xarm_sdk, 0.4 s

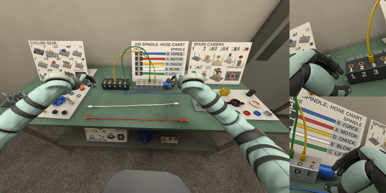R 585 -123 146, 34 35 -87, 91 -35 21, 23, tips 13 21 105, 18 57 106, 3 58 105. L 565 324 146, 36 -31 -88, -89 -41 -22, 23, tips 13 -22 104, 18 -58 105, 4 -58 105. Base. Camera 144 5 516, 67 3 -74, 5 -100 -1
right.set_servo_cartesian([584.9, -123.0, 145.7, 166.4, -26.2, 75.0])
right.set_gripper_position(248)
right.move_thumb(13.0, 21.5, 104.6)
right.move_index(18.2, 57.5, 105.5)
right.move_middle(2.9, 57.7, 105.1)
left.set_servo_cartesian([564.9, 324.3, 145.6, -165.9, -24.9, -71.3])
left.set_gripper_position(246)
left.move_thumb(13.3, -21.7, 104.3)
left.move_index(17.7, -57.6, 105.2)
left.move_middle(3.7, -57.6, 105.0)
base.move(0.0, 0.0, 0.0)

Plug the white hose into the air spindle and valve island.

right.set_servo_cartesian([560.0, -156.5, 126.0, 169.9, -5.9, 83.1])
right.set_gripper_position(250)
left.set_servo_cartesian([528.1, 352.9, 128.6, -170.0, -5.7, -77.4])
left.set_gripper_position(247)
left.move_thumb(13.1, -21.7, 104.3)
left.move_middle(3.7, -58.2, 105.5)
base.move(0.0, 0.2, 0.0)
